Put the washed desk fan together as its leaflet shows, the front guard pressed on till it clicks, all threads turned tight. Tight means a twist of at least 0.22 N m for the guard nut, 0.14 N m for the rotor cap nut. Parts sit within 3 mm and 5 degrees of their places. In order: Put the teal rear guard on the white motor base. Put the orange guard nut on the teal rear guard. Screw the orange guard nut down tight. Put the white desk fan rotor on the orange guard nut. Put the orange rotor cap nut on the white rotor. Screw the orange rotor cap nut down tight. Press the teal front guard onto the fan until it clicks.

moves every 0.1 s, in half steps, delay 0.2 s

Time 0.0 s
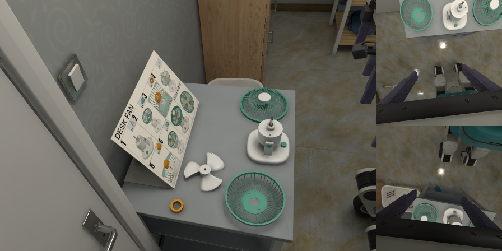C550 R616657435500600500483500401128e650602501 L596652369500600500517500599128e599602296

hold
B502500504
B506500515
B513500530
B519501543
B524501554
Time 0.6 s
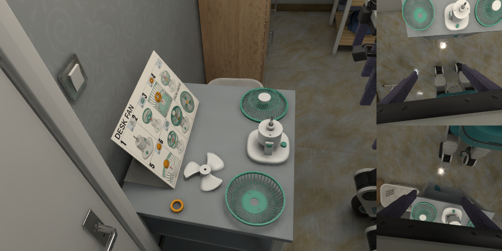C550 R612657433500600500487500401128e647602500 L595652367500600500514500599128e600601294

R497500497 L499500496 B527502563
B530502569
B531502571
B530502569
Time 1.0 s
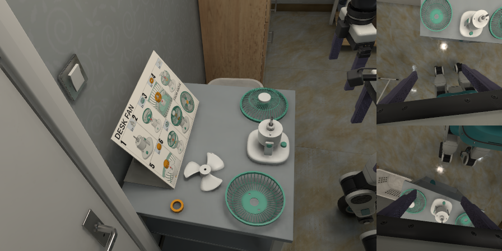C550 R592657420500600500504500400128e618602493 L587652351500600500496500600128e604602282

B528502565
B525501558
B520501549
R500500502 L500500502 B515501536
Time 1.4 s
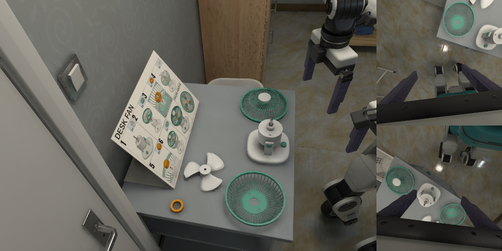C550 R572657399500600500525500403128e581602475 L581652331500600500475499597128e613602267

B509500522
L500500502
R501500504 L499500504
hold
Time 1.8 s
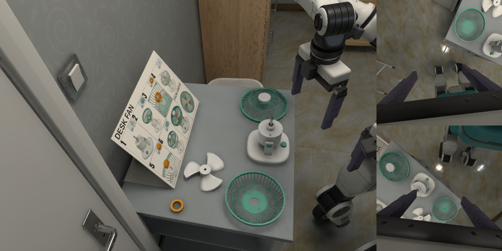C550 R565658389500600500534500406128e563602463 L580652321500600501466499594128e619602259

hold
L500500498
hold
hold
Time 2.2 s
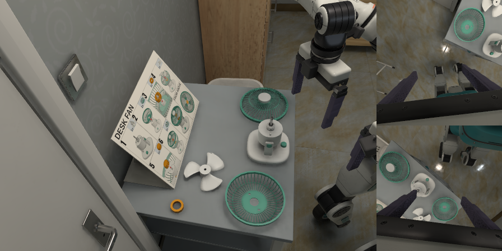C550 R565658389500600500534500406128e564603463 L580652322500600500466500594128e619602260

hold
R485500487500506500460
R467502472500514500460
R454508457500522500460
R444516449500526500500
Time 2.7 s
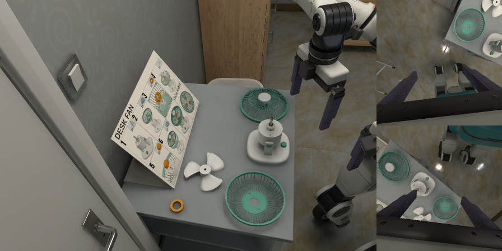C550 R563657387500600500531500405128e563602462 L580652322500600500466500594128e619602260

R444530451500528500460
R447544454498530502460e483504459
R452552457498530502460
R454556459498528502460
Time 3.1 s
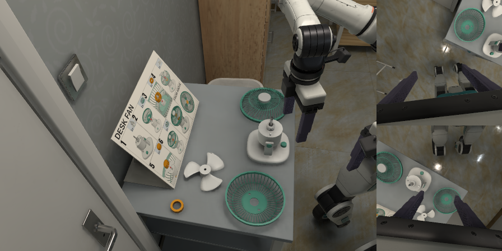C550 R551663377501600501511500401088e558603452 L580652322500600500466500594128e619601260

R454560459498528502472
R454560459498528500500
R455560461498528500500
R455560461500528502500
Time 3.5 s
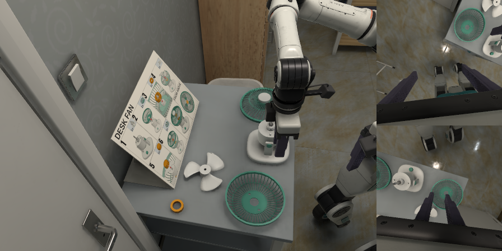C550 R541675368500600500489501401032e554606443 L580652322500600500466500594128e619602260

R454560459500528502500
R454558459498528502500
R455558461498528502500
R454560459498528500500e494528446
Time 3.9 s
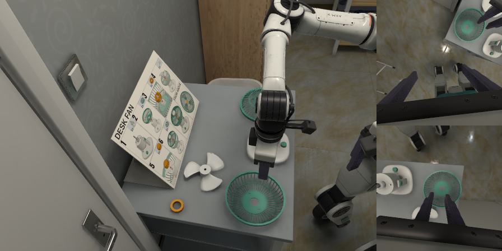C550 R531688359501600501467501405032e550612432 L580652322500600500466500594128e619602260

R454560459498528500500
R454558459498528502500
R457558460498526502500
R459554462498526502500
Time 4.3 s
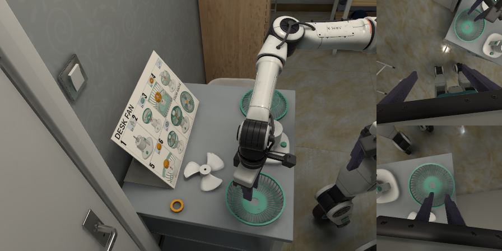C550 R521701350501600500448501415032e549619419 L580652322500600500466500594128e619601260

R465544469500522502500
R474532477500516502500
R487516488
R495504497
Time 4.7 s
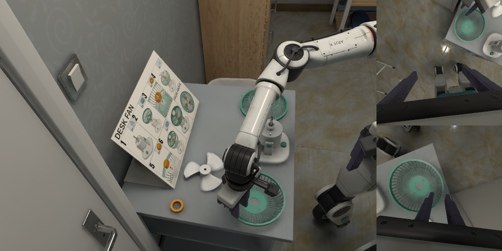C550 R513712342501600501433501425032e550629406 L580652322500600500466500594128e619601260

R498500498
hold
hold
R500508500
R500516498
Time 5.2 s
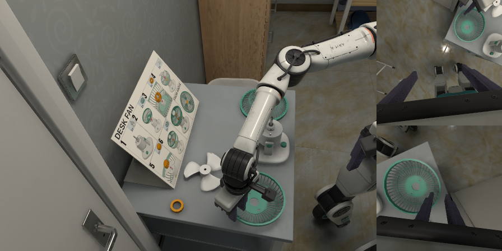C550 R511714341500600500432500427032e551631403 L580652322500600500466500594128e619601260

R502524498
R502528498
R500526500
R500524500
